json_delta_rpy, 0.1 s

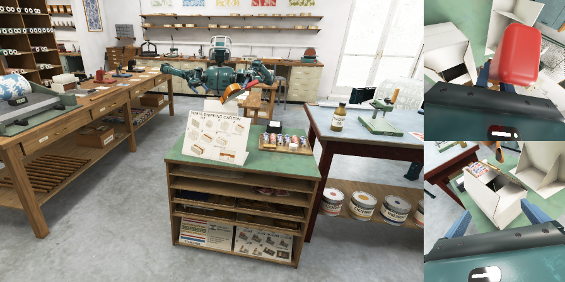R 466 -76 302, 44 76 -48, 86 -51 -1, 110. L 613 274 379, 58 -36 -73, 75 -11 65, 22. Base. Camera 2348 365 786, -88 -17 -44, -19 98 1

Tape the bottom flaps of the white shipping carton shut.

{"right": {"position": {"x": -0.3, "y": 22.5, "z": 0.4}, "rotation": {"roll": -0.2, "pitch": 0.1, "yaw": 1.2}}, "left": {"position": {"x": -2.6, "y": -19.1, "z": 12.7}, "rotation": {"roll": 3.4, "pitch": -1.4, "yaw": -3.0}, "grip": 0.00}}
